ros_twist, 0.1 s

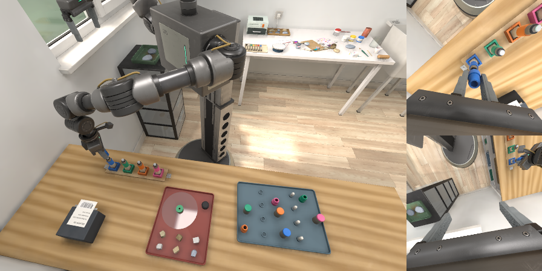R 390 -230 1351, 1 -9 -100, 79 61 -5, 110. L 595 10 938, 0 1 -100, 15 99 1, 27. Base. Camera 522 675 1646, -39 -50 -78, -78 63 -2

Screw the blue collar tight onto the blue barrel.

right_twist: {linear: {x: 0.000, y: 0.000, z: 0.000}, angular: {x: 0.00, y: 0.00, z: 0.00}}
right_gripper: {position: 0.110}
left_twist: {linear: {x: -0.001, y: -0.007, z: -0.018}, angular: {x: 0.00, y: 0.00, z: 0.00}}
left_gripper: {position: 0.000}
cmd_vel: {linear: {x: 0.000, y: 0.000}, angular: {z: 0.00}}
